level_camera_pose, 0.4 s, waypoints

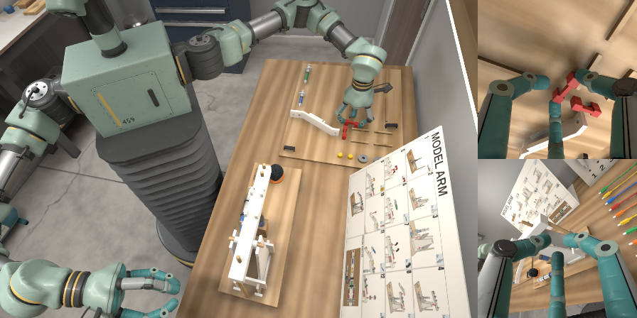R -204 564 106, 94 34 0, -34 94 -10, 20, tips 0 -18 146, 15 9 147, -16 9 147. L 294 769 685, 0 100 0, 61 0 -79, 40, tips 0 34 146, 17 -10 143, -24 -18 146. Base. Camera 799, -11 81 58, 99 13 0
R449641277594534500466594490020t500500500i500500500m500500500 L574692421500600500561500421040t500500500i500500500m500500500 B500500500

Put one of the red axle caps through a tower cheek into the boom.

R449641276594534500466594490018t500501500 L573692421500600500561500421026t500490497m507514496
